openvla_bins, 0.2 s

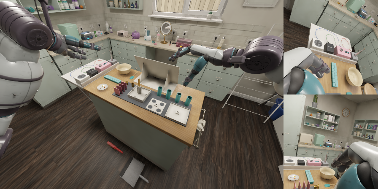R 175 -115 486, -53 45 72, -34 -89 31, 119, tips 21 -14 152, 30 130 154, 6 130 154. L -260 -213 514, 61 -7 79, 79 3 -61, 119, tips 21 14 152, 30 -130 154, 6 -130 154. Base. Head 0 43. Camera 648, 0 -73 -68

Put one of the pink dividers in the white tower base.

128 128 128 128 128 128 255 128 128 128 128 128 128 128 128 128 128 128 128 128 128 128 255 128 128 128 128 128 128 128 128 128 130 134 126 128 128
